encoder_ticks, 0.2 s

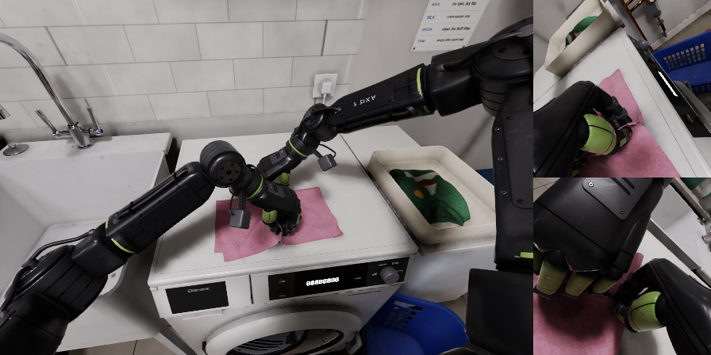R joints -56 145 31 93 -12 38 99, 488 -170 879, 0 0 -100, 15 99 0, 0, tips 16 44 122, 21 59 125, 4 59 124, -12 57 122, -28 58 109. L joints 65 2 -65 90 76 -77 -20, 386 -153 880, 1 0 -100, 14 99 0, 0, tips 15 -41 123, 21 -56 125, 4 -57 124, -13 -53 122, -28 -54 109. Torso joints 342. Base. Head -18 42. Camera 103 -28 1317, 71 -23 -67, -31 -95 0
1415,3694,2396,3111,1906,2481,3172,0,16,44,122,21,59,125,4,59,124,-12,57,122,-28,58,109,2792,2075,1312,3075,2911,1172,1819,0,15,-41,123,21,-56,125,4,-57,124,-13,-53,122,-28,-54,109,342,0,0,2048,1843,2525

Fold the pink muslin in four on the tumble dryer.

1434,3690,2401,3113,1896,2498,3192,0,16,50,120,20,54,123,4,58,124,-12,56,122,-28,58,109,2808,2071,1322,3079,2922,1157,1830,0,17,-49,120,21,-49,123,4,-55,123,-13,-52,122,-28,-54,109,342,0,0,2048,1842,2525
